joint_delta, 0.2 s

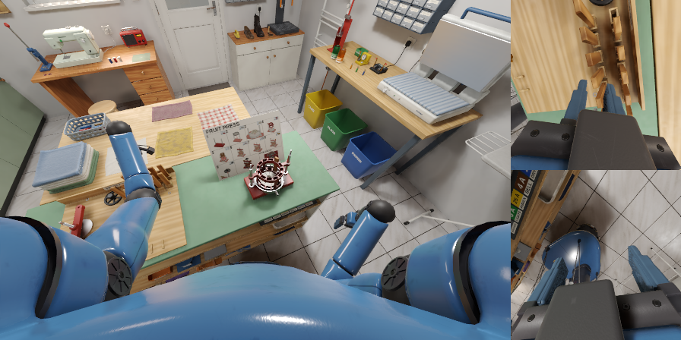R joints 40 -9 121 0 -112 -20, 300 -400 950, 0 0 -100, -34 -94 0, 94. L joints 31 41 65 -16 -110 52, 530 559 1040, -20 19 -96, 98 -1 -21, 28. Torso joints 790. Base. Camera 101 1 1704, 56 1 -83, 1 -100 0

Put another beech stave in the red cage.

L558493513484546563500 B500500500
